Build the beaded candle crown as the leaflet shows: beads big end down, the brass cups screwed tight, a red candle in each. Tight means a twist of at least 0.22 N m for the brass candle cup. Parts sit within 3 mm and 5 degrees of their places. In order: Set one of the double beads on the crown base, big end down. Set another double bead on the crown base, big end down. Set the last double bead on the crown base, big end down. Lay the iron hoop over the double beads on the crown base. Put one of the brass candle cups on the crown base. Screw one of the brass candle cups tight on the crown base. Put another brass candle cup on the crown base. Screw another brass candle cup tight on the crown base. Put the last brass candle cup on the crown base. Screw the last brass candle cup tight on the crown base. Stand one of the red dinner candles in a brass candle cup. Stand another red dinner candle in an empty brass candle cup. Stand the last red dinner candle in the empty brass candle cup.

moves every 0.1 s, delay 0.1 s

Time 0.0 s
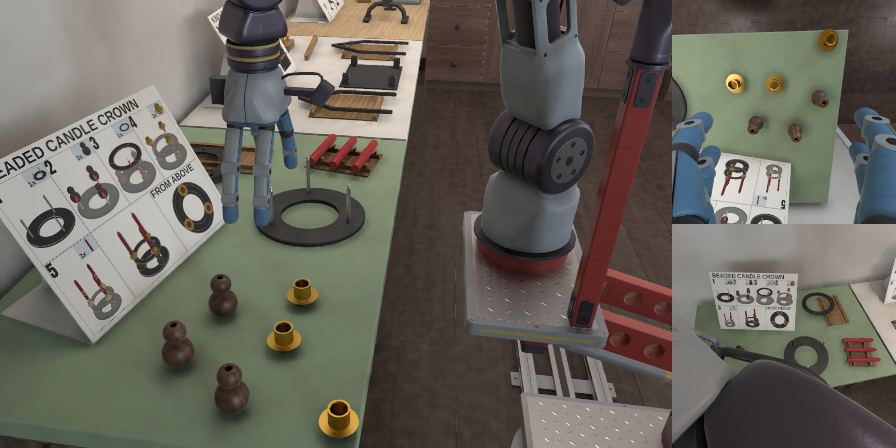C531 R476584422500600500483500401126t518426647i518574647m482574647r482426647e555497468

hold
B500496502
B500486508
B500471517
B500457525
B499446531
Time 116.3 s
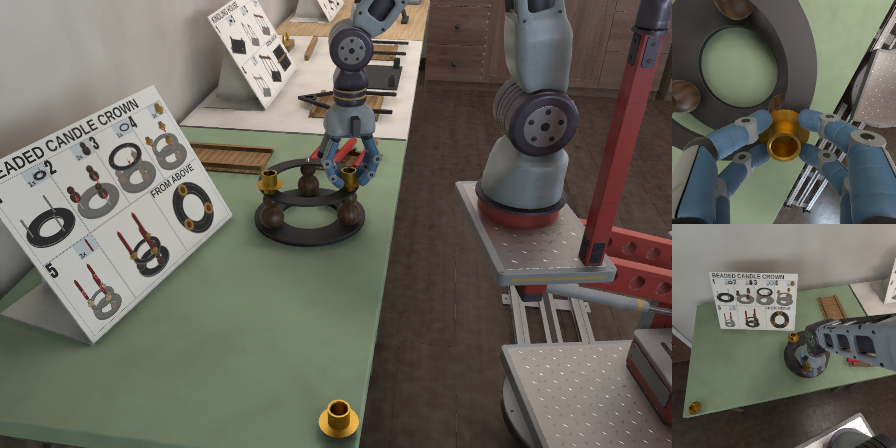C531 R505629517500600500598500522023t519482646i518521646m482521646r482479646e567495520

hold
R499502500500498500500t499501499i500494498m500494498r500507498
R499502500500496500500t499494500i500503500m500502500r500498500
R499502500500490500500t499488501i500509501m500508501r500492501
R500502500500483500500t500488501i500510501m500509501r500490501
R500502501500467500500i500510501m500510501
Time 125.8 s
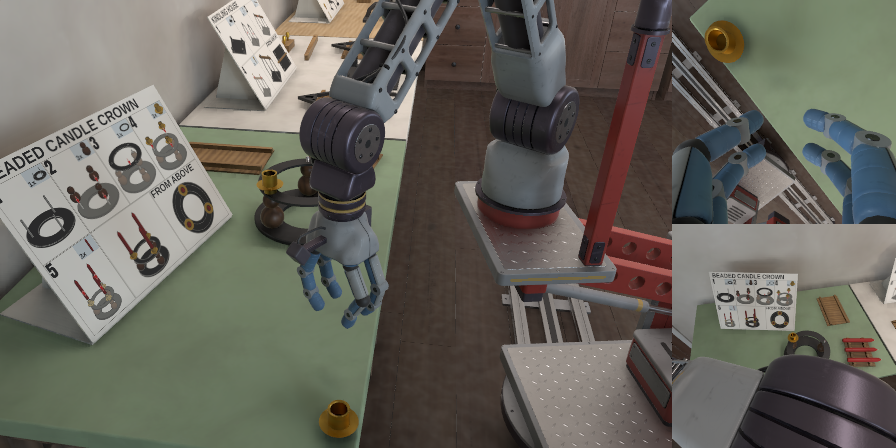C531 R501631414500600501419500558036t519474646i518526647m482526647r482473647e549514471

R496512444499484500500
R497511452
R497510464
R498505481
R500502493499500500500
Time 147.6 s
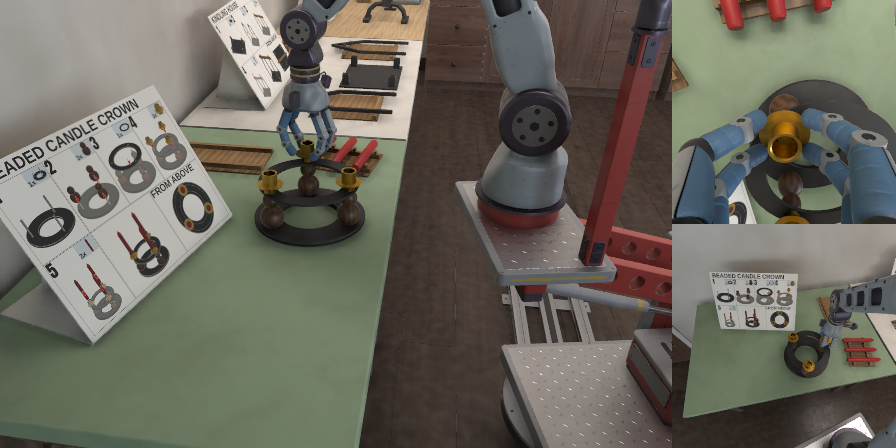C531 R483628548500600500583500445030t519478647i518524647m482526647r482476647e550500531

R500501500500554500500t500505498i500489497m500489497r500508498
R500501500500560500500i500489497
R500502500500562500500t500505499i500490498m500490498r500509498
R499502500500562500500t500505498i500488496m500489497r500510497
R499502500500562500500i500487496m500488497r500512497
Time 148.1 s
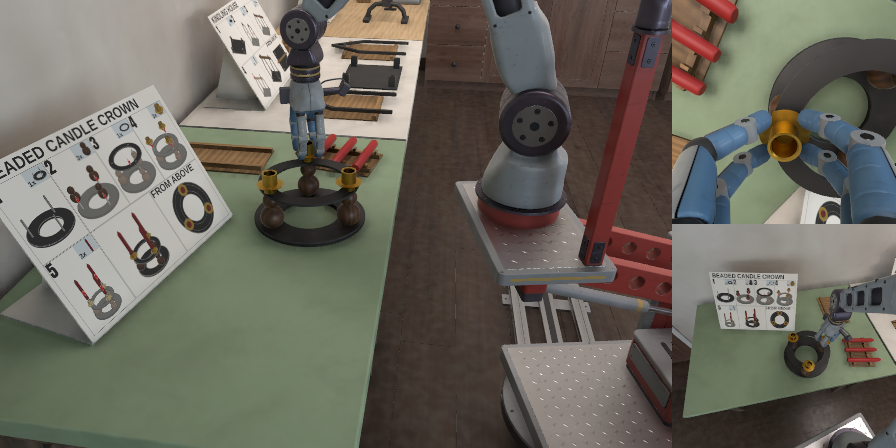C531 R484628548500600500502500400023t519482646i518521646m482522646r482479646e550500531

R499502501500562500500t499506498i500486496m500487496r500513496
R499502501500563500500
R499502501500563500500
R499502501500562500500
R499502501500562500500
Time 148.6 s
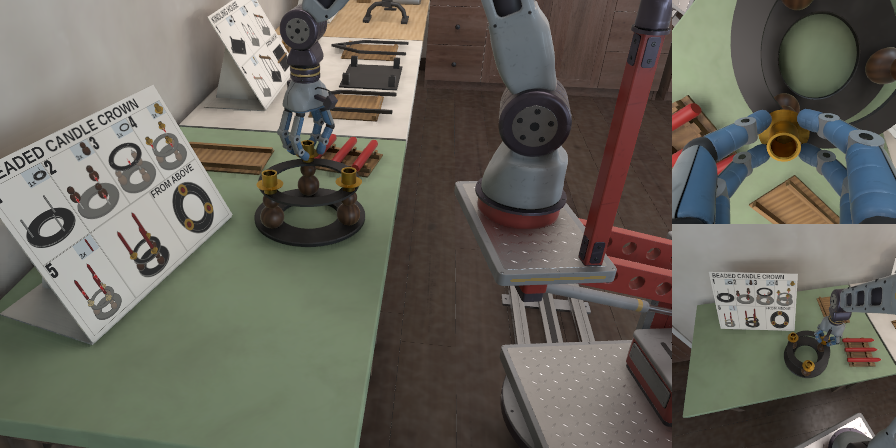C531 R483628548500600500412500452023t519481646i518520646m482521646r482478646e550500531

R500502501500562500500
R500502501500562500500
R500502501500562500500
R500502501501562500500
R500502501501563500500
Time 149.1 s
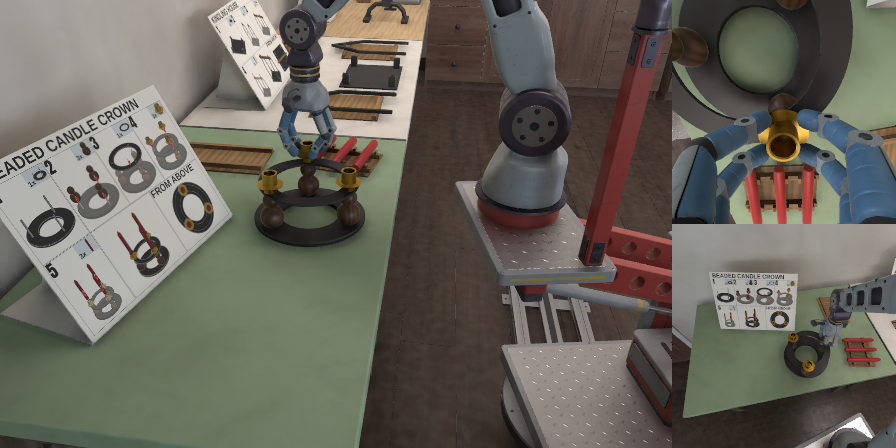C531 R483628548501600499417501555023t519481646i518520646m482521646r482478646e550500531

R500502501500563500500
R500502501500562500500
R500502500500562500500
R500502500501562500500
R500502500501562500500
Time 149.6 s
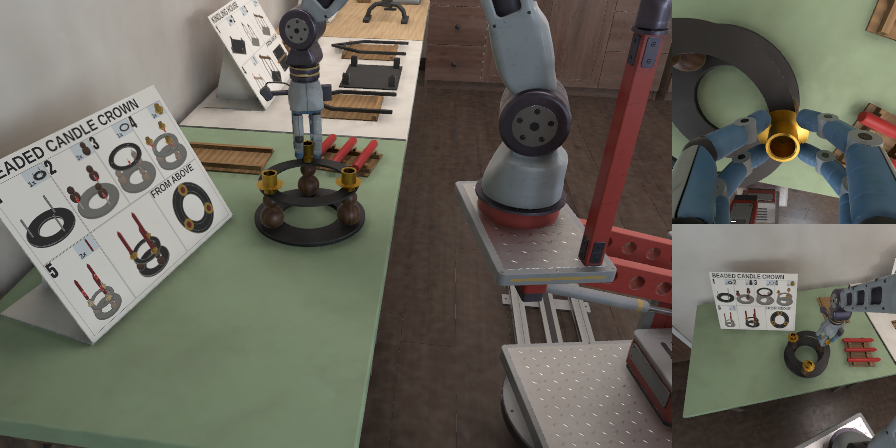C531 R483628548501600499499501600022t519481646i518519646m482520646r482478646e549501532

R500502500501562500500
R500502500500563500500
R499502500500563500500
R499502500500562500500
R499502500501558500500
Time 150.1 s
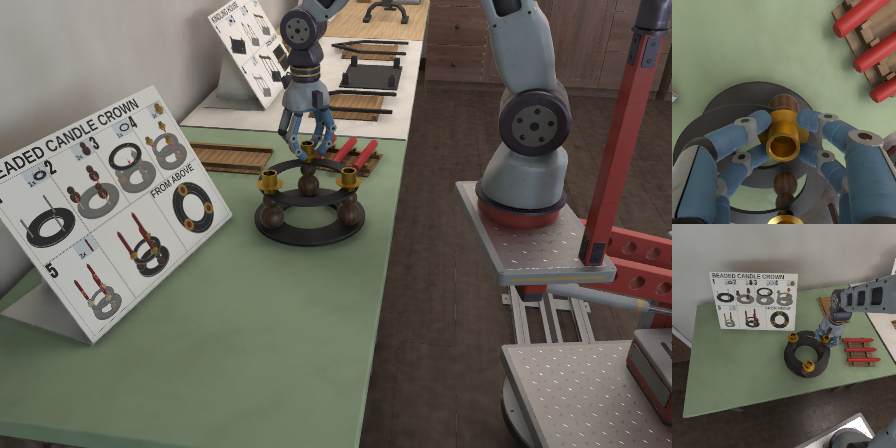C531 R484628548501600499593500536022t519481646i518520646m482521646r482478646e550500532

R499502500501538500500
R499502500500516500500
hold
hold
R499502501500498500500m500488496r500513496
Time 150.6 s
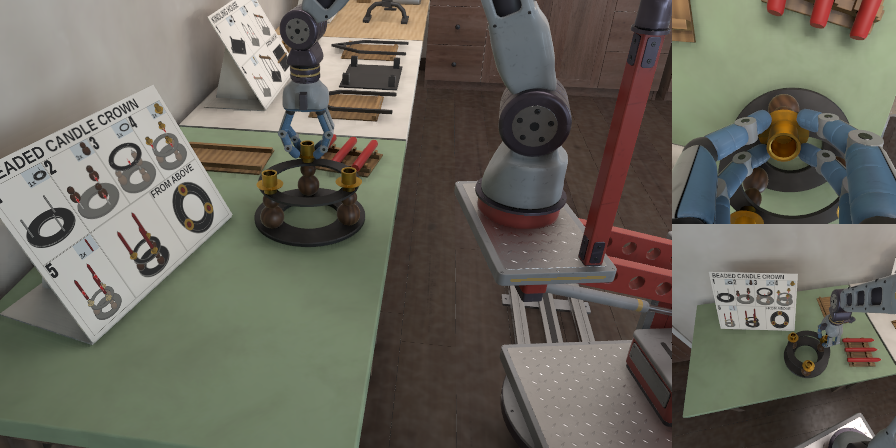C531 R484628548501600500600499492022t519481646i518520647m482521646r482478646e550500531

R499502501500495500500t500502499i500492497m500493498r500508498
R499502500500490500500t500494500i500503499m500502500r500499500
R499502500500483500500t500489501i500510500m500509501r500492501
R500502500500467500500t500488501i500511500m500510500r500490500
R500502501500451500500i500510501m500510501r500491501
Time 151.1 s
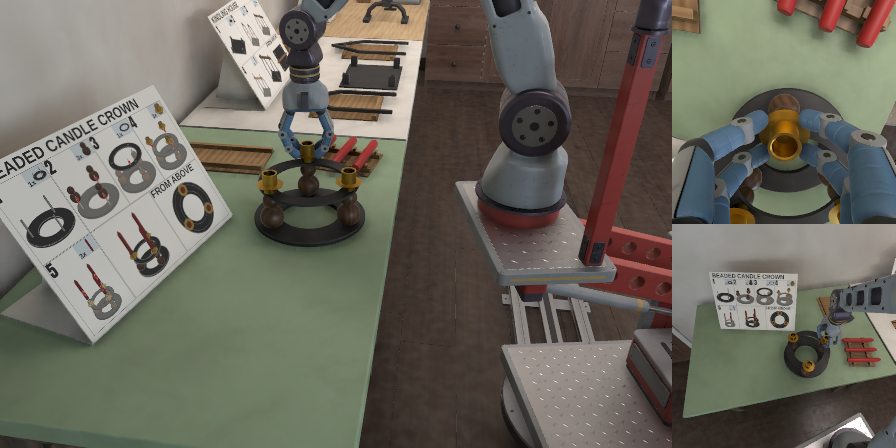C531 R483628548501600499600499510036t519474646i518525646m482525646r482475646e549501532

R500501500500442500500t500498500i500504500m500505500r500496500
R500500500500441500500i500501500m500501500r500499500
R501499500500441500500i500499500
R500499500499441500500m500499500
R500500500499441500500
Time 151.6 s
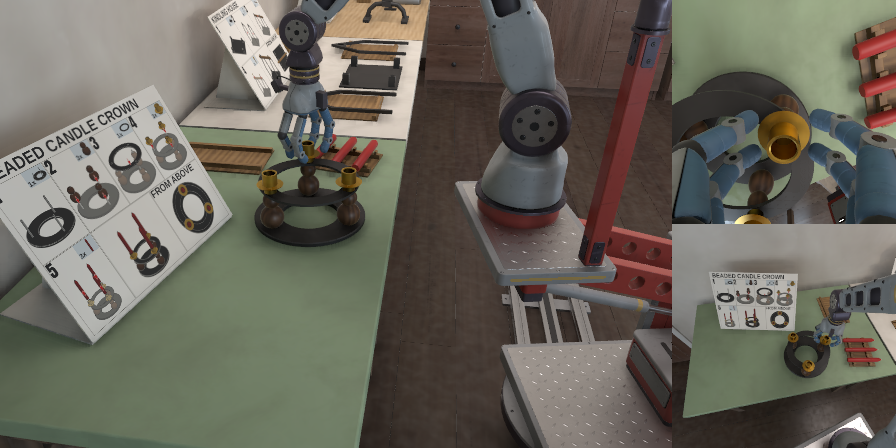C531 R483629548501600500545500589045t519470646i518531647m482531647r482469646e549501532

R500501500500442500500
R500500500500442500500
R500500500500441500500
R500500501499441500500
R500500500499441500500
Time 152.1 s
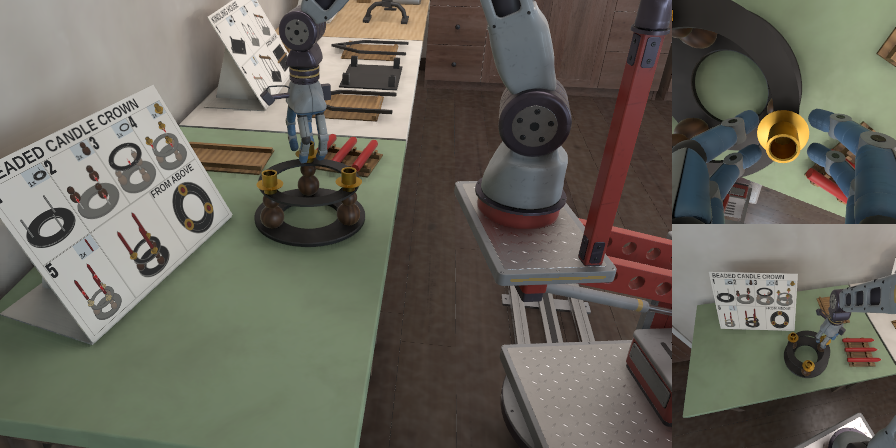C531 R483629548501600500447500585045t519470646i518531647m482531647r482469646e549501532

R499500500500442500500
R500500500500442500500
R500500500500441500500
R500500500500441500500
R500500500500441500500
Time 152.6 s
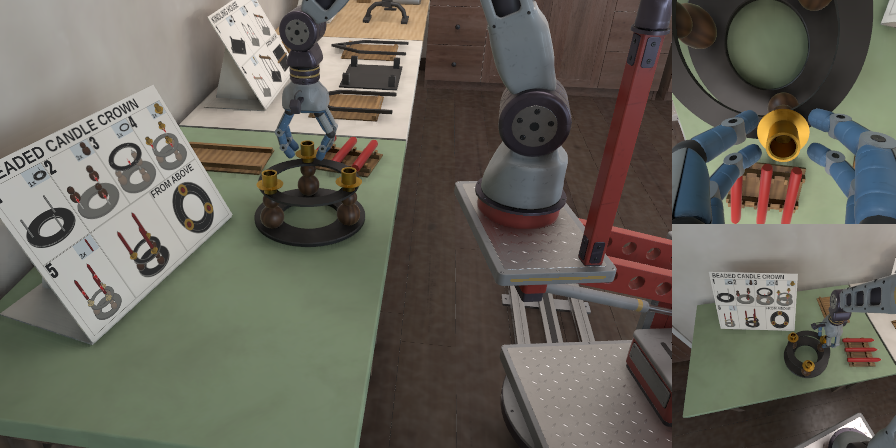C531 R483629548501600500400501508045t519470646i518531647m482531647r482469646e549501532

R500500500500441500500
R500500500500441500500
R500500500500442499500
R500500500500442499500
R500500500500441500500
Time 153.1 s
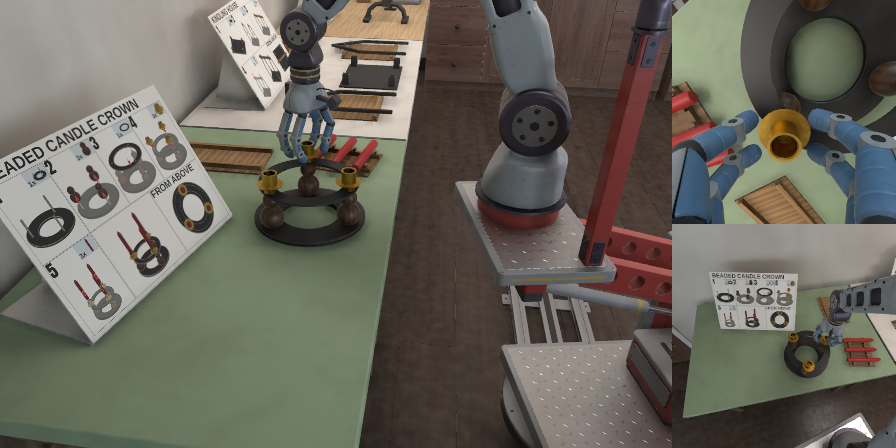C531 R483629548501600500450501413045t519470646i518531647m482531647r482469646e549501532

R500500500499441500500
R500500500500441500500
R500500500500442500500
R500500500500442500500
R500500500500441500500
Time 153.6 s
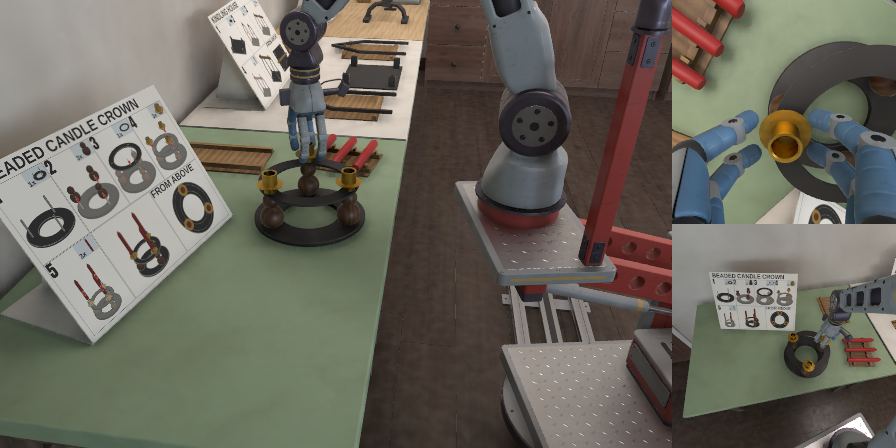C531 R483629548500600500549500413045t519470646i518531647m482531647r482469646e549501532

R500500500500445500500
R500500500500464500500
hold
hold
R500500500500500500500
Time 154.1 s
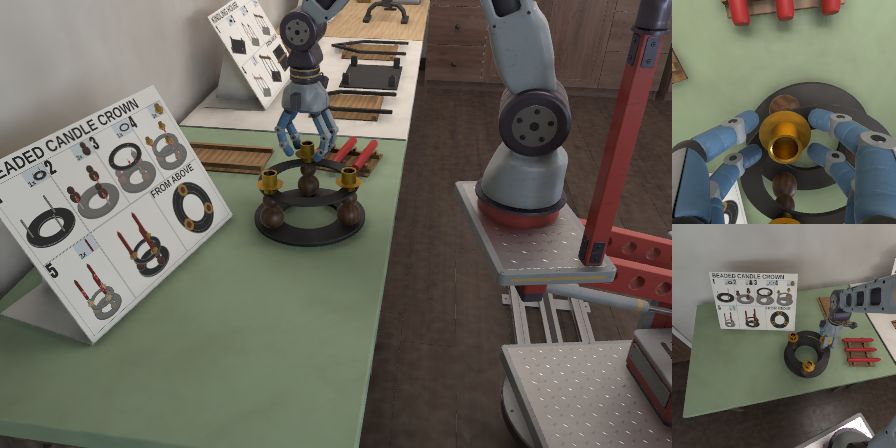C531 R483629548500600500591500458045t519470646i518531647m482531647r482469646e549501532

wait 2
R500500500500501500500t500502500i500498500m500498500r500501500
R500500500500502500500t500505500i500495500m500495500r500505500
R500500499500504500500i500495500
R500500499500507500500t500505500i500495500m500495500r500505500
R500500500500515500500t500505500i500495500m500495500r500505500
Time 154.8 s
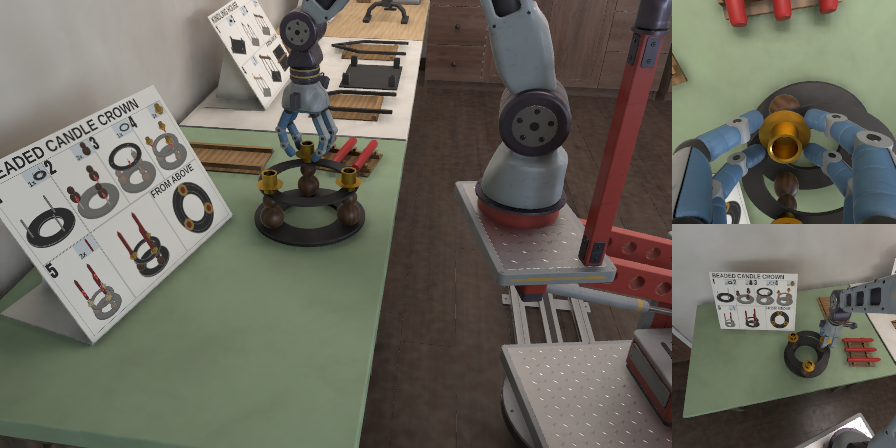C531 R483629548500600500589500454035t519475647i518526647m482526647r482474646e549501531

R500500500500525500500t500505500i500501500m500499500r500505500
R500500500500540500500t500501500i500498500m500498500r500501500
R500500500500553500500t500503499i500492498m500492498r500505499
R501501500500560500500t500505498i500489497m500490497r500507498
R500501500500562500500t500507498m500490498r500508498
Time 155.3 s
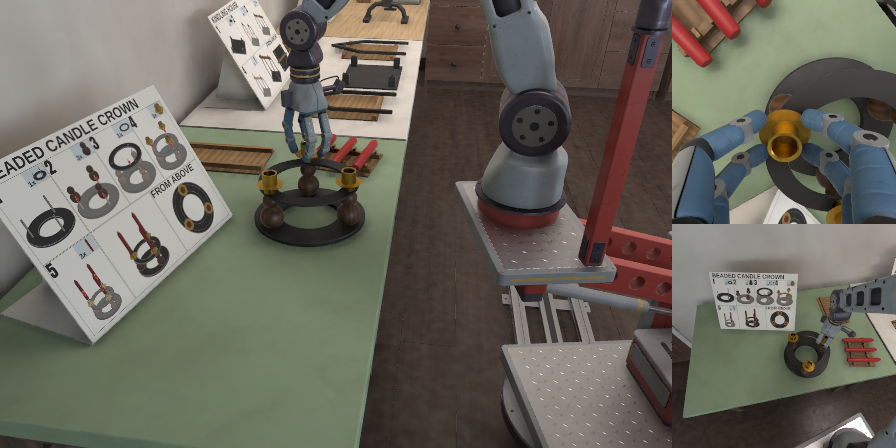C531 R483628548500600500535500406026t519479646i518521646m482522646r482478646e550500531

R500502500500562500500t500506499i500491498m500491498r500508498
R500502500500562500500t500505498i500490497m500490497r500510497
R500502501500562500500t500506498i500489497m500488497r500511497
R500502501500563499500i500488496m500488496r500512496
R500502501500563499500
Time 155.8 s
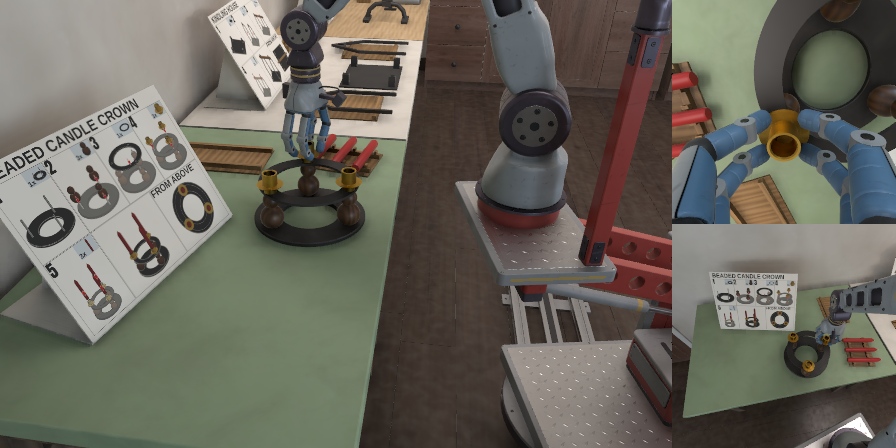C531 R483628548500600500433500426023t519481645i518521646m482521646r482479646e550500531

R500502500500562500500
R500502500500562500500
R500502501500562500500
R500502501500562500500
R500502501500562500500
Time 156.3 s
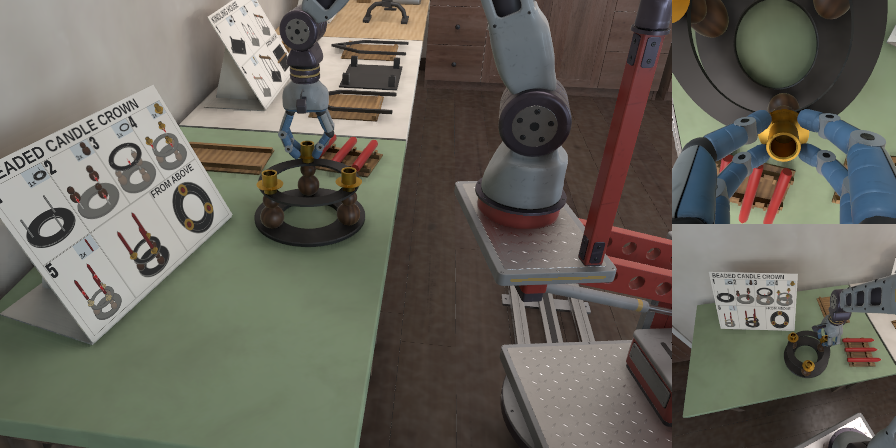C531 R483628548500600500401500515023t519481646i518521646m482521646r482478646e550501531

R500502500500562500500
R500502500500562500500
R500502500500562500500
R500502500500562500500
R500502500500562500500
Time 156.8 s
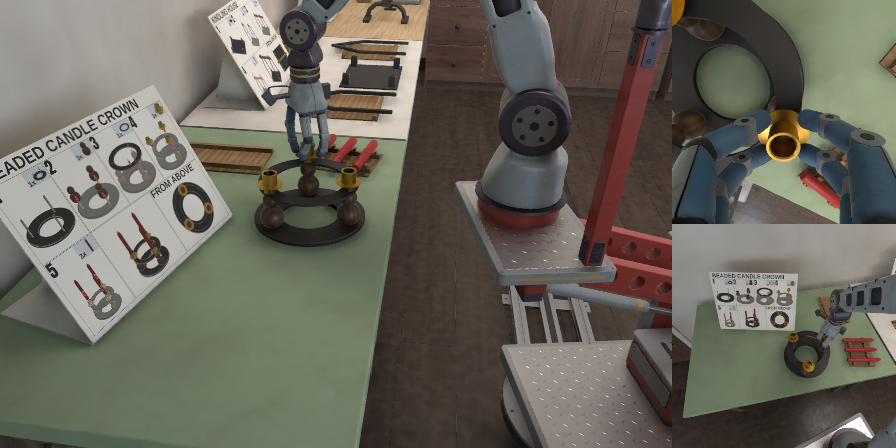C531 R483629548501600500467501594023t519481646i518520646m482521646r482478646e549501532

R500502500500562500500
R500502500501562500500
R500502500501562500500
R500502500500562500500
R500502500500563500500
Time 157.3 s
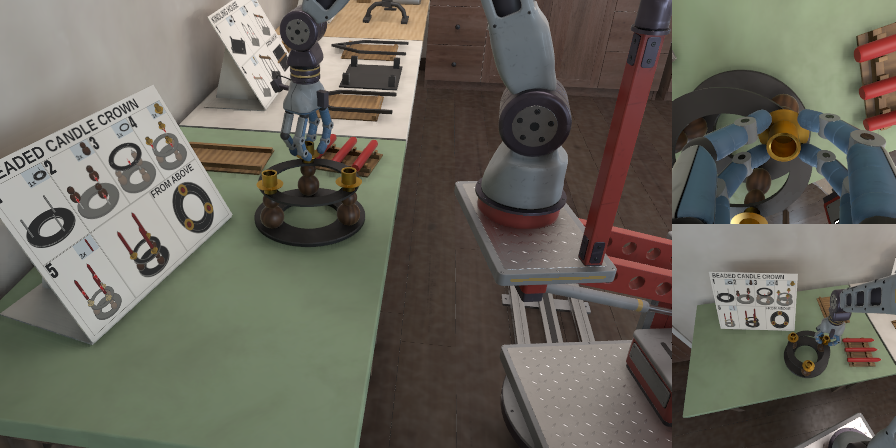C531 R484629548500600500576500565023t519481645i518521646m482521646r482478646e550501532

R500502500500563500500
R500502500501558500500
R500502500500538500500
hold
hold
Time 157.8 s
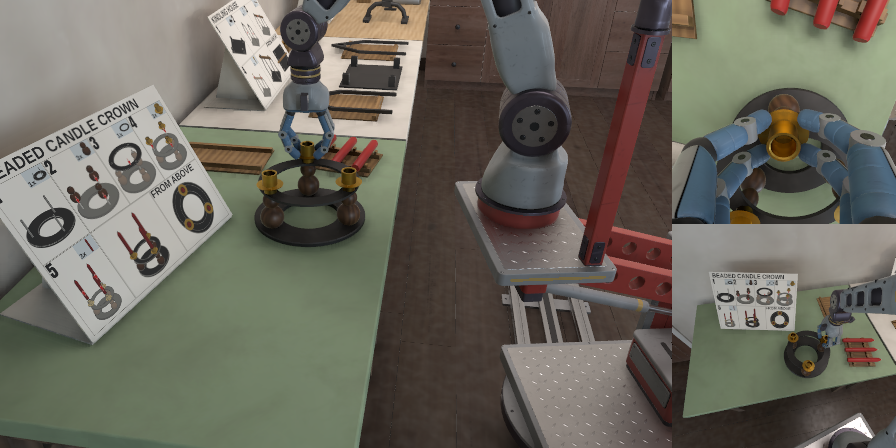C531 R484629548500600499600500493023t519481645i518520646m482521646r482478646e550500532

hold
R499502500501498500500t499505498i500490497m500490497r500511497
R499502500500496500500t499498500i500498499m500498499r500503499
R500502501500490500500t499491501i500507501m500506501r500494501
R500502501500483500500t499488501i500510501m500509501r500491501
R500501500500466500500t500489501i500511501m500511501r500489501
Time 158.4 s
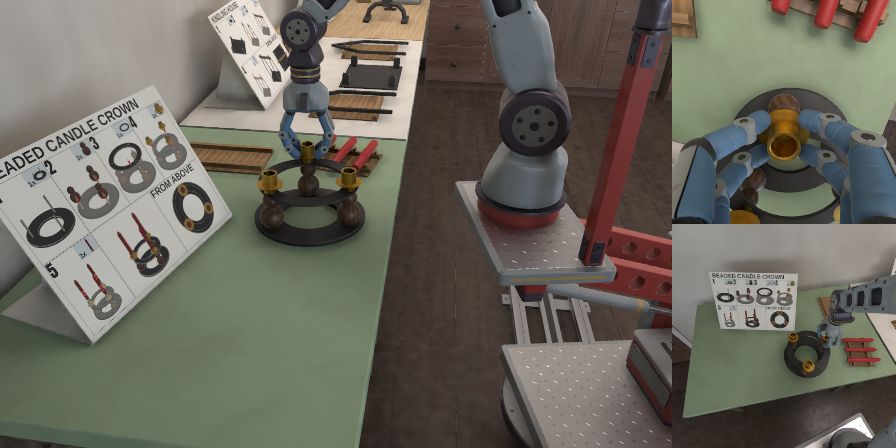C531 R484629548500600500600500502031t518476646i518523646m482523646r482477646e550501532

R500501500500451500500t500495500i500506500m500507500r500491500
R500500500500443500500t500499500i500502500m500502500r500497500
R500500500500442500500r500501500
R499500500500442500500
R500500500500442500500
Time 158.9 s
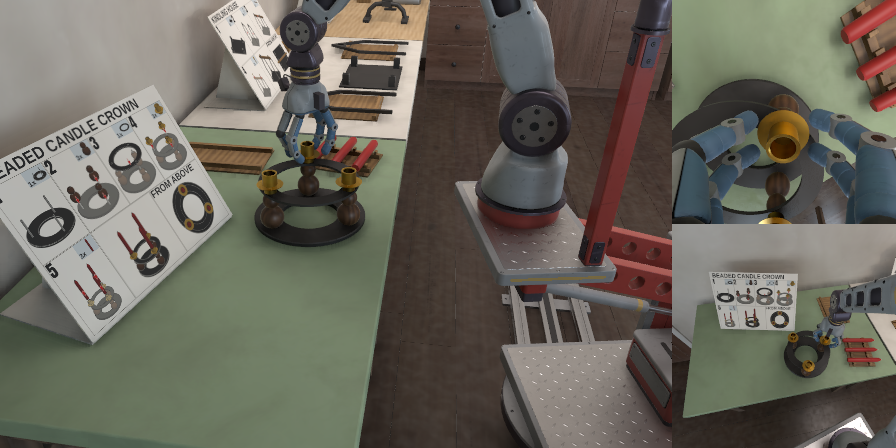C531 R484629548501600500570500571046t518469646i518531647m482531646r482468646e549501532

R500500500500442500500
R500500500500442500500
R500500500500442500500
R500500500500442500500
R500500500499441500500
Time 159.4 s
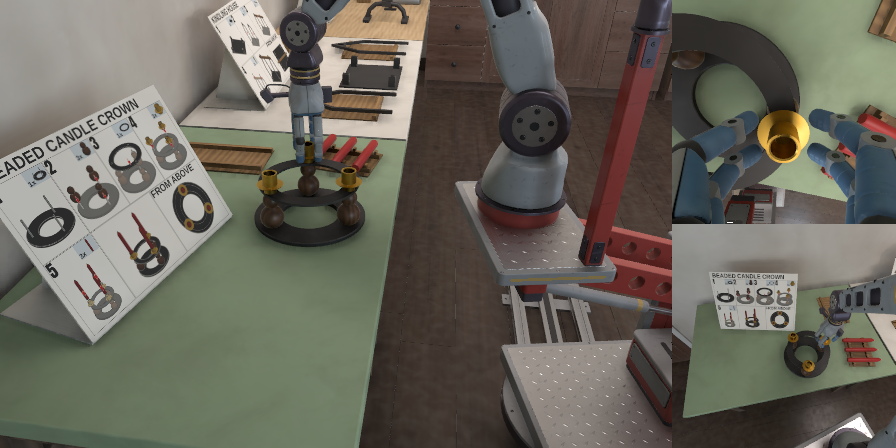C531 R484629548501600500467500594046t518469646i518531647m482531647r482469646e549501531

R500500500499441500500
R500500500500442500500
R500500500500442500500
R500500500500442500500
R500500500500442500500
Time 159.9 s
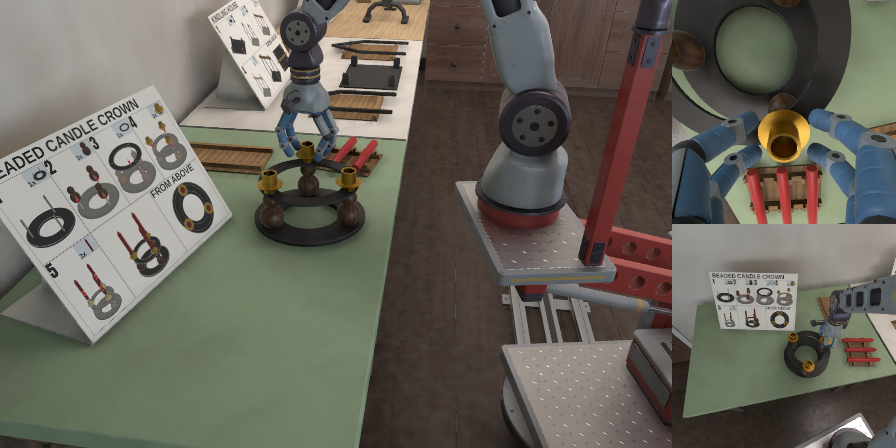C531 R484629548501600500402501520046t518469646i518531647m482531647r482469646e549501532

R500500500500442500500
R500500500500442499500
R500500500500442500500
R500500500500441500500
R500500500500442500500
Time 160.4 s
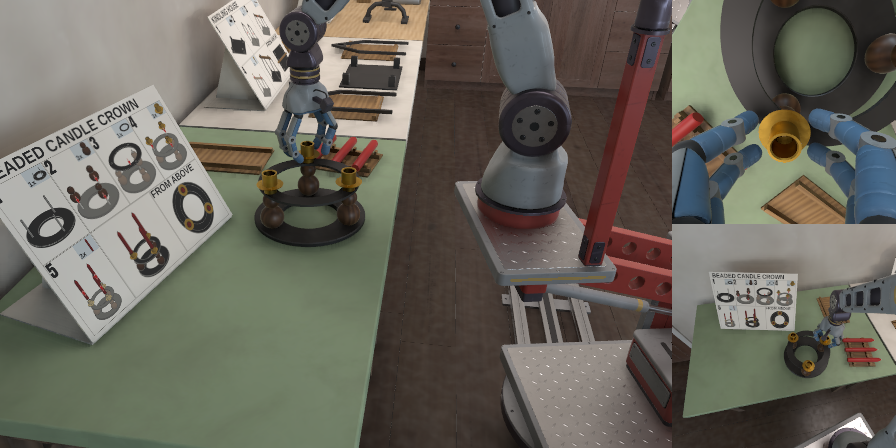C531 R484629548500600500432500427046t518469646i518531647m482531647r482469646e549501531

R500500500500442500500
R500500500500442500500
R500500500500442500500
R500500500500442500500
R500500500500441500500
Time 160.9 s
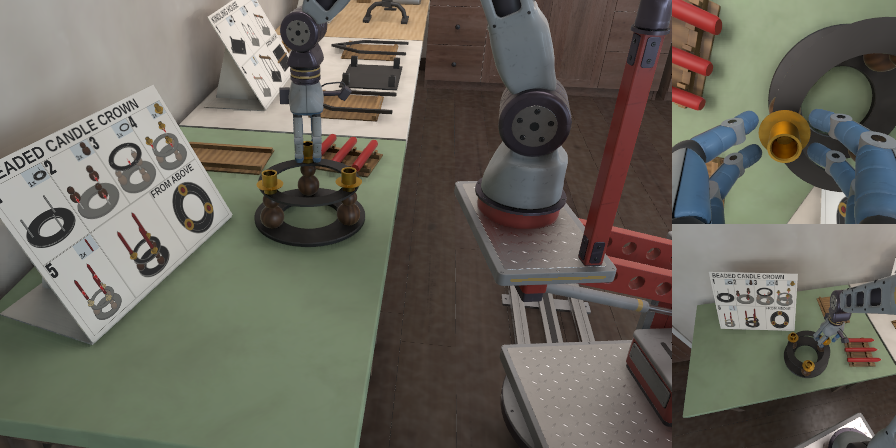C531 R484629548500600500517500401046t518469646i518531647m482531647r482469646e549501532

R500500500500441500500
R500500500500446500500
R500500500500465500500
R500500500500485500500
hold
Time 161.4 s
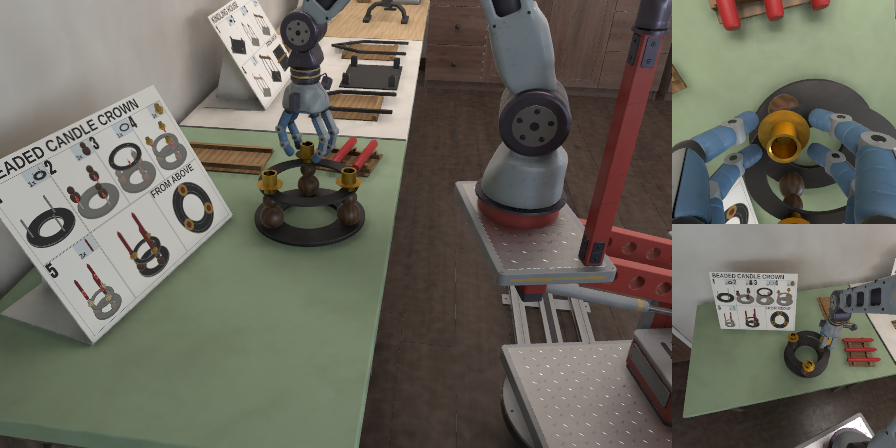C531 R484629548500600500589500454046t518469646i518531647m482531647r482469646e549501532

hold
R500500500500502500500t500501500i500498500m500498500r500501500
R500500501500503500500t500504500i500495500m500495500r500505500
R500500501500504500500t500504500i500495500
R499500500500507500500t500504500i500495500m500495500r500505500
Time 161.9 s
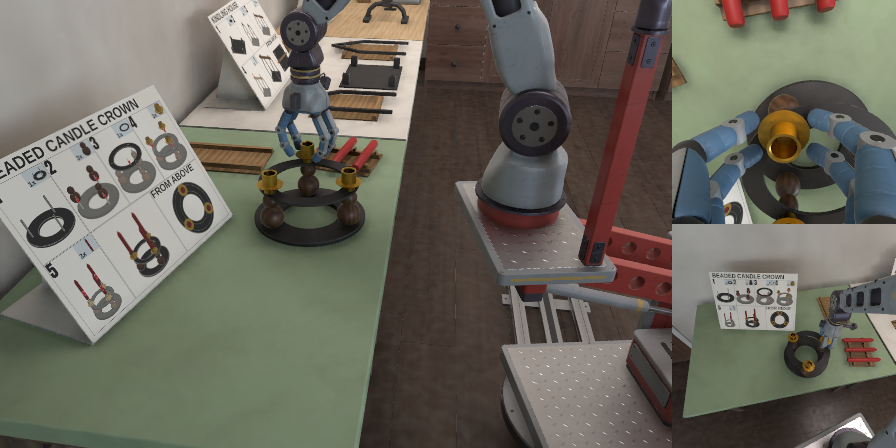C531 R484629548500600500589500454042t518471646i518529647m482529647r482471646e549501532

R499500500500515500500t500504500i500495500m500495500r500505500
R500500500500524500500t500504500i500495500m500501500r500505500
R500500500500538500500t500504500i500501500m500501500r500499500
R500501500500550500500t500504500r500499500
R500501500500556500500t500504500i500502500
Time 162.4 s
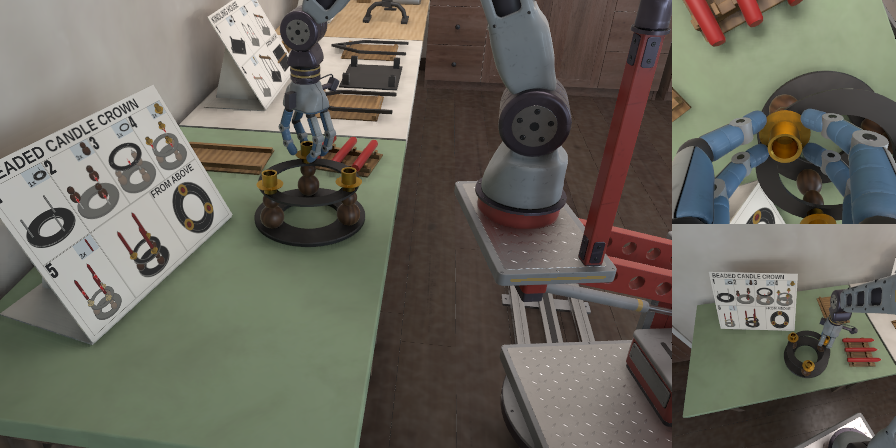C531 R483629548500600500560500420030t518478646i518524647m482527647r482476646e549501532

R500501500500557500500t500504500
R500501500500558500500t500505500
R500501499500558500500t500505500
R500501499500557500500t500505500
R500502499500557500500t500506500
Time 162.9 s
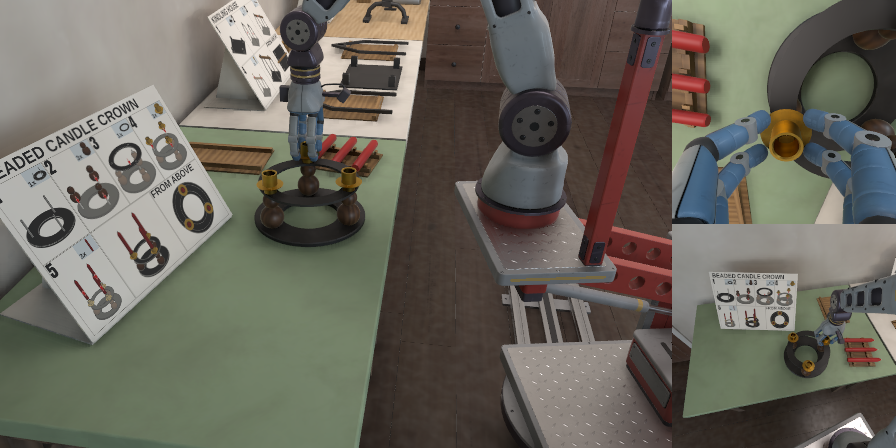C531 R484629548500600500465500406029t518481647i518526647m482527647r482475647e549501532

R499502500500558500500t500507499
R499502500500558500500t500507499
R499502500500557501500t500507499
R499503500500557501500t500505498i500495499m500495499r500505499
R498503500500557501500t500508496i500490497m500490497r500510497
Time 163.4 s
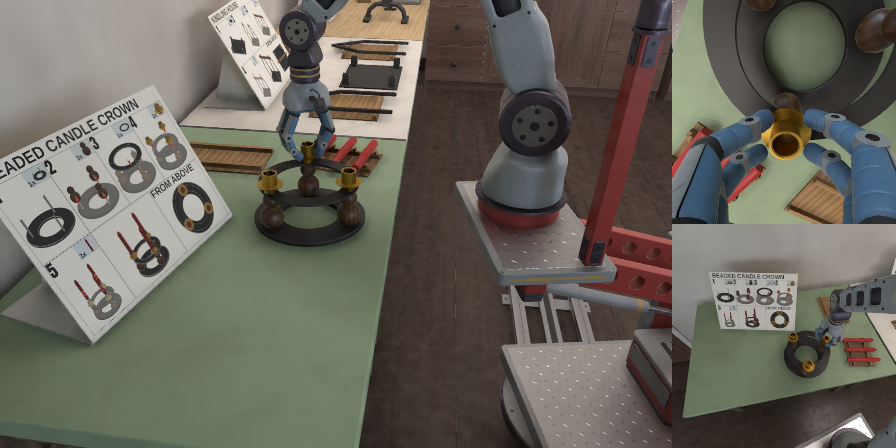C531 R484628548501600500405501470026t519484648i518526647m482527647r482475647e549501532

R498503500501558501500t499511495i500486496m500486496r500513496
R499502500501558500500
R499502500501557500500i500489497
R499502501501557500500
R499502501501557500500
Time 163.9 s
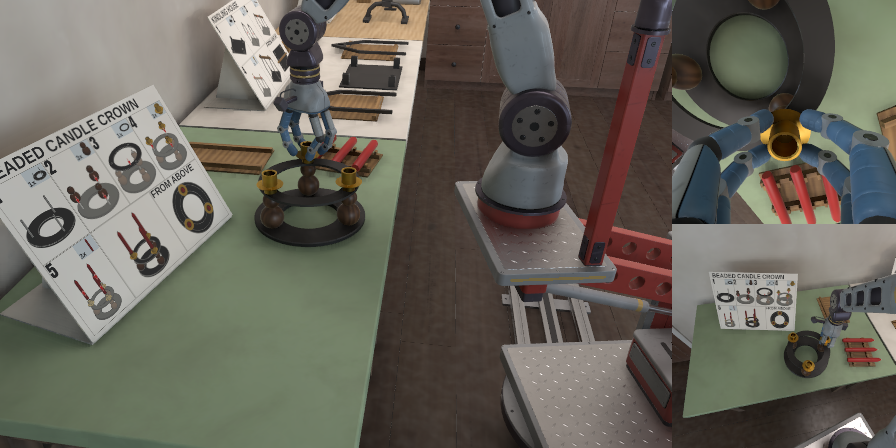C531 R484629548501600499430501572023t519483647i518523646m482522646r482479646e549501532

R499502501501558500500
R499502501501557500500
R499502501501551500500
R499502501501543500500
R499502502501532500500
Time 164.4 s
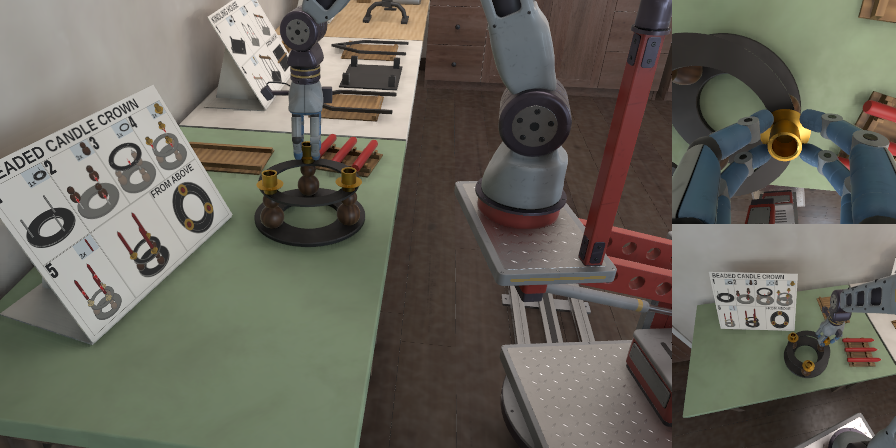C531 R484629548500600499518501598023t519483647i518522646m482522646r482480646e549501531

R500502502501522499500
R500502502500512499500
hold
hold
R500502501501511499500
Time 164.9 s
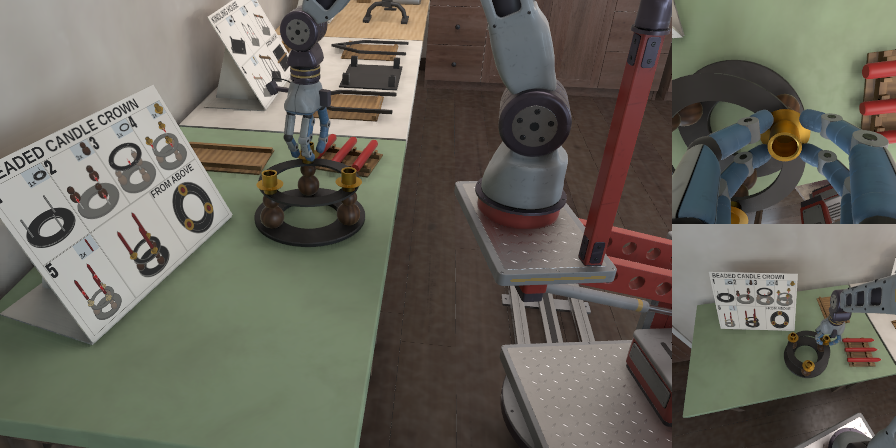C531 R483629548500600499543501590023t518483647i518522646m482522646r482480646e549501532

R500502501501521499500
R500502502500518500500
hold
hold
hold
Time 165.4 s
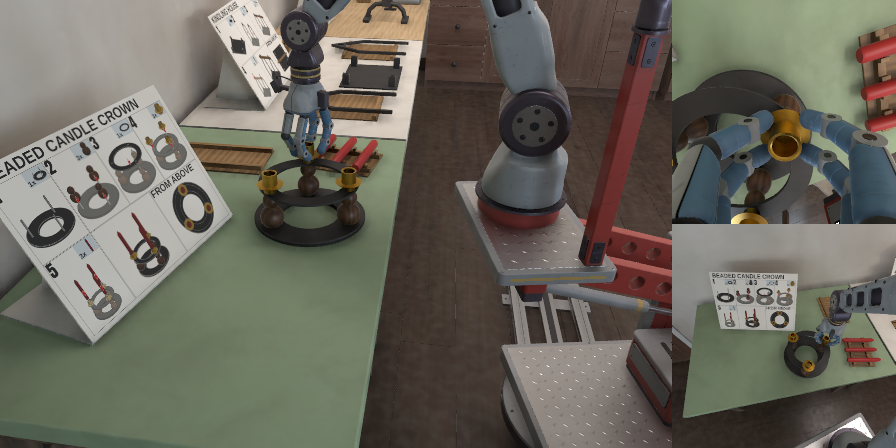C531 R483629548500600499559501580023t518483647i518522646m482522646r482480646e550500531

R500501501t500510496i500491497m500492497r500508497
R500500501t500499498i500499499m500500499r500499499
R500499502t500487500i500509501m500508501r500490501
R500495502t500484500i500512501m500512501r500487501
R500485501t500485501i500512501r500487501
R501476502t500493500i500506500r500494500
R507472516500500499500t500498500i500502500m500502500
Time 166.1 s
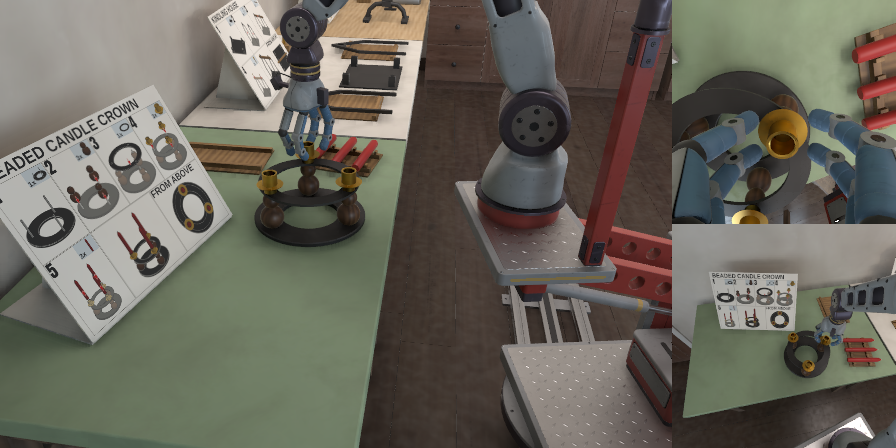C531 R483625548500600500560500580051t518466647i518533646m482533647r482467647e553499531

R514475533499501498500
R519484545498509498500
R520495547498519498500
R519506546498532498500
R518512543498543498500
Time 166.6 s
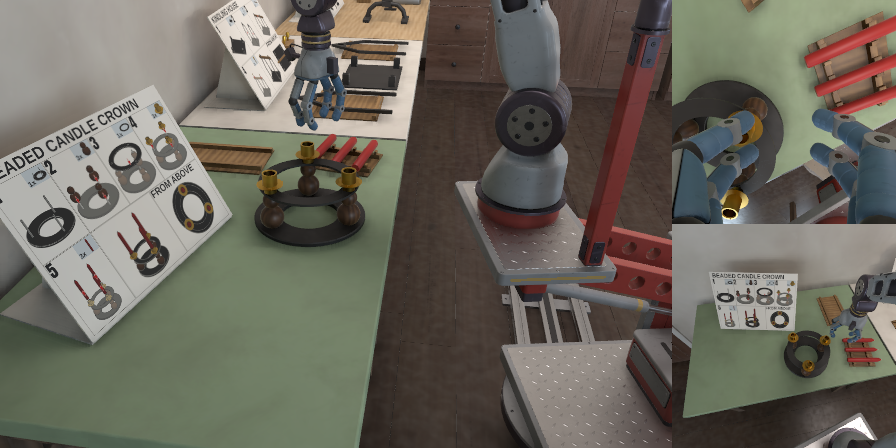C531 R491617566502600497573501568052t518465647i518534646m482534646r482466646e558498537

R517517541498549498500
R517519539498550499500
R517521539499549499500
R518519538500546500500
R515518531500532500500
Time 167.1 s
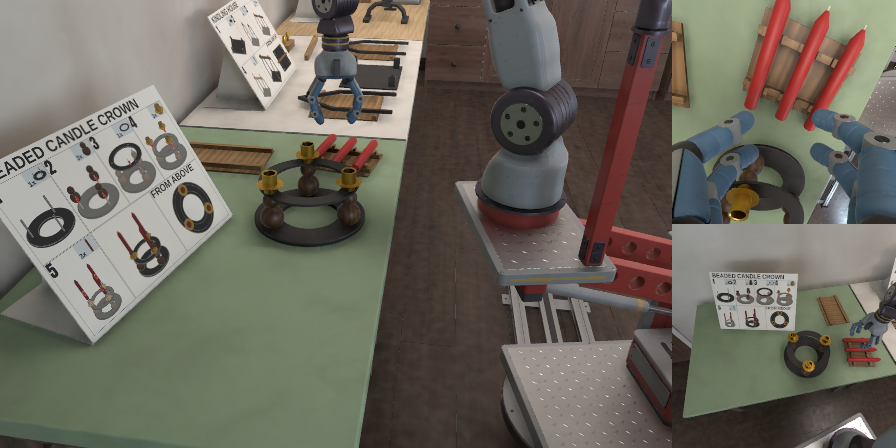C531 R500626587499600492599500489052t518465647i518534646m482534646r482466646e556501549

R511514523500517500500
R505509512501506500500
R502503505501502500500
R501500500
hold
